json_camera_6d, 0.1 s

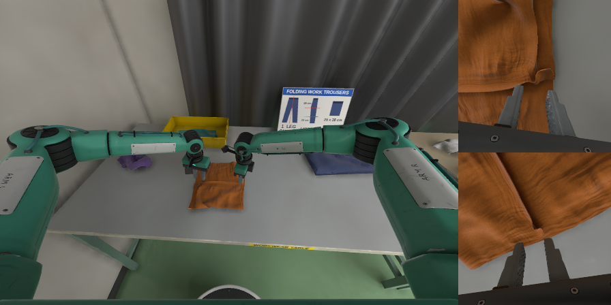R 60 122 724, 0 74 67, 35 -63 69, 26. L -140 113 729, 0 74 67, -97 -17 19, 30. Base. Head 0 42. Camera 631, 0 -74 -67
{"right": {"position": [0.060, 0.122, 0.724], "rotation": [-0.936, -0.235, 0.263, 0.353, -0.631, 0.691], "gripper": 0.026}, "left": {"position": [-0.140, 0.113, 0.729], "rotation": [-0.260, 0.651, -0.713, -0.966, -0.174, 0.193], "gripper": 0.030}, "base": [0.000, 0.000, 0.000], "head": [-0.001, 0.733]}

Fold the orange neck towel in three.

{"right": {"position": [0.060, 0.103, 0.731], "rotation": [-0.897, -0.294, 0.329, 0.441, -0.605, 0.663], "gripper": 0.035}, "left": {"position": [-0.141, 0.097, 0.735], "rotation": [-0.367, 0.626, -0.688, -0.930, -0.245, 0.273], "gripper": 0.034}, "base": [0.000, 0.000, 0.000], "head": [-0.002, 0.733]}
